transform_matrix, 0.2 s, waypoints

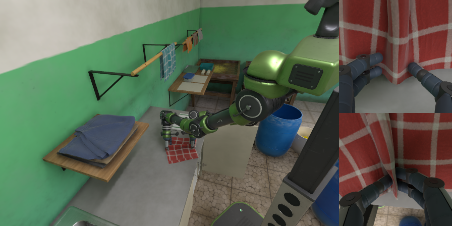R 509 137 927, 3 4 -100, 73 -69 0, 0, tips 0 -12 145, 12 5 146, -12 7 145. L 614 273 928, -3 -4 -100, -73 69 -1, 38, tips 0 28 145, 12 -28 147, -12 -28 146. Base. Camera -168 761 1838, 69 -46 -56, -58 -81 -5
right matrix: 0.687 0.726 0.034 0.509 0.725 -0.688 0.039 0.137 0.051 -0.003 -0.999 0.927; gripper: 0.000; thumb: 0.000 -0.012 0.145; index: 0.012 0.005 0.146; middle: -0.012 0.007 0.145
left matrix: -0.687 -0.726 -0.029 0.614 -0.725 0.688 -0.038 0.273 0.048 -0.006 -0.999 0.928; gripper: 0.038; thumb: 0.000 0.028 0.145; index: 0.012 -0.028 0.147; middle: -0.012 -0.028 0.146
base: 0.000 0.000 0.000

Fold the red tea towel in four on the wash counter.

right matrix: 0.690 0.723 0.034 0.509 0.722 -0.691 0.037 0.136 0.050 -0.001 -0.999 0.923; thumb: 0.000 0.011 0.132; index: 0.012 -0.013 0.137; middle: -0.012 -0.008 0.138
left matrix: -0.687 -0.725 -0.039 0.611 -0.724 0.689 -0.033 0.275 0.051 0.005 -0.999 0.922; gripper: 0.046; thumb: 0.000 0.034 0.146; index: 0.012 -0.030 0.147; middle: -0.012 -0.031 0.147
base: 0.000 0.000 0.001
